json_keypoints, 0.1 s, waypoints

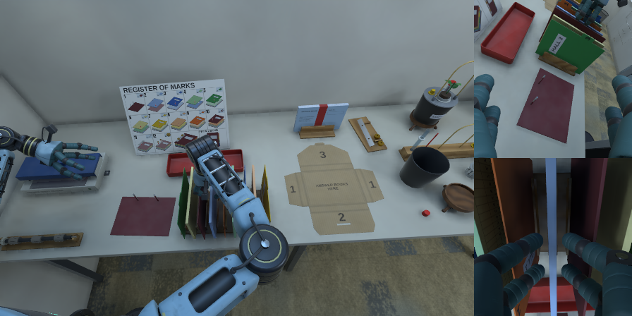R 506 -292 160, 0 0 -100, -7 100 0, 18, tips 19 -17 131, 19 17 131, -19 17 131, -19 -17 131. L 553 117 240, -1 -87 -49, -87 -24 43, 112, tips 19 66 131, 19 -66 131, -19 -66 131, -19 66 131. Base. Camera 106 -427 909, 58 6 -81, 6 -100 -3
{"right": {"points": [505.8, -292.5, 280.4, 507.2, -311.1, 160.4, 504.5, -273.4, 160.5], "thumb": [18.6, -17.2, 131.1], "index": [18.6, 16.8, 130.8], "middle": [-18.6, 16.8, 130.8], "ring": [-18.6, -16.8, 130.8]}, "left": {"points": [553.6, 221.4, 299.2, 495.4, 101.3, 268.7, 609.9, 132.5, 211.7], "thumb": [18.5, 66.1, 131.0], "index": [18.6, -66.1, 131.0], "middle": [-18.6, -66.1, 131.0], "ring": [-18.6, 66.1, 131.0]}, "base": [0.0, 0.0, 0.000]}

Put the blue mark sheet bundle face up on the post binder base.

{"right": {"points": [505.6, -292.4, 272.8, 507.1, -311.2, 152.8, 504.9, -273.3, 152.8], "thumb": [18.6, -17.5, 131.0], "index": [18.6, 16.8, 131.1], "middle": [-18.6, 16.8, 131.1], "ring": [-18.6, -16.8, 131.1]}, "left": {"points": [552.5, 221.3, 299.4, 495.4, 100.8, 268.6, 609.8, 133.1, 211.8]}, "base": [-0.1, 0.6, 0.000]}
